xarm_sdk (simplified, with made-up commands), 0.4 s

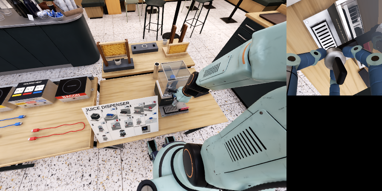R 290 -75 184, 21 -1 -98, 58 -80 13, 33, tips 0 -24 146, 23 11 147, -20 13 146. Base. Camera 40 197 739, 50 -10 -86, -19 -98 0
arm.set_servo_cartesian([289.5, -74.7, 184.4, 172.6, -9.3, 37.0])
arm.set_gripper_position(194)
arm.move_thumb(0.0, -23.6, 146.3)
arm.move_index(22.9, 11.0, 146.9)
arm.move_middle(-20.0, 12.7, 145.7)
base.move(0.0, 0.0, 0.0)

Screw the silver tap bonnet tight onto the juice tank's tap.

arm.set_servo_cartesian([289.4, -74.7, 185.5, 173.1, -10.1, 33.0])
arm.set_gripper_position(254)
arm.move_thumb(0.0, -30.1, 146.2)
arm.move_index(28.3, 14.3, 146.9)
arm.move_middle(-25.0, 16.0, 146.1)
